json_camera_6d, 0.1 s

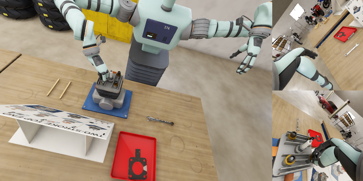R -154 -54 552, -20 58 79, 62 70 -35, 6, tips 12 29 104, 20 48 105, 5 47 105. L 441 -120 539, -20 57 79, 14 -79 60, 81, tips 13 10 103, 18 -89 104, 3 -90 105. Base. Camera 665, 20 -57 -79
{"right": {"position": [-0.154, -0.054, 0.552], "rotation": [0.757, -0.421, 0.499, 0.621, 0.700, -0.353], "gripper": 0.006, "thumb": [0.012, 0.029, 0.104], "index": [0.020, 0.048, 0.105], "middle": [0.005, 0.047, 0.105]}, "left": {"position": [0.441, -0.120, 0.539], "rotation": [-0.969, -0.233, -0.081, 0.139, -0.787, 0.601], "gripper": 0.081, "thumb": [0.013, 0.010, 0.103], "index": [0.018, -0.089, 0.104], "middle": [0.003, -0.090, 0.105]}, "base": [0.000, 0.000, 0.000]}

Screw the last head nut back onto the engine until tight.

{"right": {"position": [-0.154, -0.054, 0.552], "rotation": [0.753, -0.427, 0.500, 0.626, 0.697, -0.349], "gripper": 0.005, "thumb": [0.013, 0.029, 0.104], "index": [0.021, 0.048, 0.105], "middle": [0.005, 0.048, 0.105]}, "left": {"position": [0.441, -0.120, 0.539], "rotation": [-0.969, -0.232, -0.081, 0.139, -0.787, 0.601], "gripper": 0.081, "thumb": [0.013, 0.010, 0.103], "index": [0.018, -0.089, 0.104], "middle": [0.003, -0.090, 0.105]}, "base": [0.000, 0.000, 0.000]}
